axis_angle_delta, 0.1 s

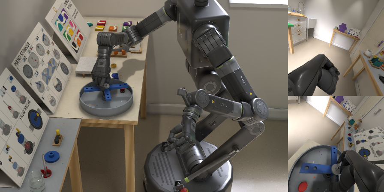R 457 53 84, -4 0 -100, 41 91 -2, 26, tips 16 18 106, 16 75 108, 6 43 74, -10 41 65, -21 40 59. L 289 608 164, 80 19 -57, 23 -97 0, 0, tips 21 -44 81, 17 -48 124, 6 -44 74, -10 -41 66, -22 -39 60. Base. Camera 570 1677 1162, -15 -81 -57, -98 18 0

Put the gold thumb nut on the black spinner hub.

right position: 0.0 0.0 0.2; gripper: 2.5; thumb: 0.0 0.0 0.0; index: 0.0 0.0 0.0; middle: 0.0 0.0 0.0; ring: 0.0 -0.1 0.1; little: 0.0 -0.1 0.1
left position: 0.0 0.0 0.0; thumb: 0.0 0.0 0.0; index: -0.1 0.0 0.0; middle: 0.0 0.0 0.0; ring: 0.0 0.1 0.0; little: 0.0 0.0 0.0
base: 0.0 0.0 0.0
